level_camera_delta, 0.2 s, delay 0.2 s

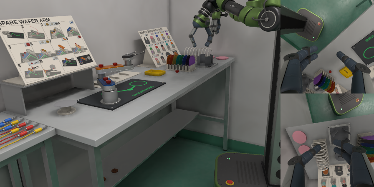R 534 174 1926, 0 100 0, -61 0 -79, 31, tips 0 -25 145, 12 24 146, -12 24 147. L 314 187 1417, -1 100 0, -99 -1 -10, 49, tips 0 34 145, 12 -32 146, -12 -33 147. Base. Camera 403, -2 30 95, 100 6 0

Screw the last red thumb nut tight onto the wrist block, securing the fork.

R499500499500500500499t500500500i500500500m500500500 L499500499500500500501t500500500i500500500m500500500 B495477524
